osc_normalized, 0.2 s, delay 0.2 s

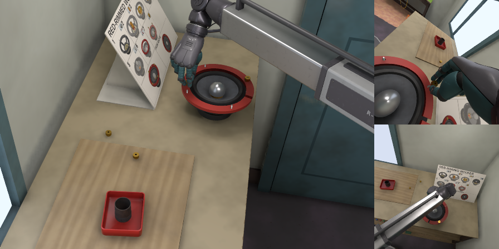R 747 -258 144, -1 0 -100, 9 100 0, 11, tips 15 35 122, 24 60 122, 7 61 123, -8 29 67, -17 31 59. Base. Camera 383 818 1059, 23 -68 -70, -92 -37 7

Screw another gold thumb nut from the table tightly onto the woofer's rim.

[0.003, 0.015, -0.081, 0.000, 0.000, 0.000, 1.00, 0.000, 0.000, 0.000, 0.000, 0.000, 0.000, 0.000, 0.000, 0.000, 0.000, 0.000, 0.000, 0.000, 0.000, 0.000, 0.000, 0.000, 0.000]
